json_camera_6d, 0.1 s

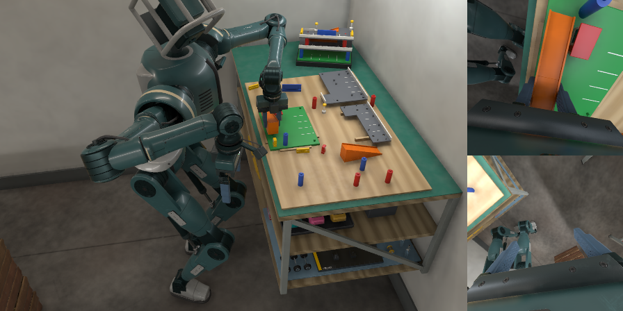R -5 71 1156, 4 75 66, -22 65 -73, 110. L 146 -123 1669, 4 75 66, 99 -12 8, 39. Base. Camera 1071, -4 -75 -66
{"right": {"position": [-0.005, 0.071, 1.156], "rotation": [0.975, 0.113, -0.192, -0.218, 0.650, -0.728], "gripper": 0.110}, "left": {"position": [0.146, -0.123, 1.669], "rotation": [-0.137, -0.645, 0.752, 0.990, -0.122, 0.075], "gripper": 0.039}, "base": [0.000, 0.000, 0.000]}

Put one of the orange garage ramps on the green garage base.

{"right": {"position": [-0.005, 0.071, 1.156], "rotation": [0.975, 0.113, -0.192, -0.218, 0.650, -0.728], "gripper": 0.110}, "left": {"position": [0.146, -0.116, 1.675], "rotation": [-0.137, -0.646, 0.751, 0.990, -0.122, 0.075], "gripper": 0.030}, "base": [0.000, 0.000, 0.000]}
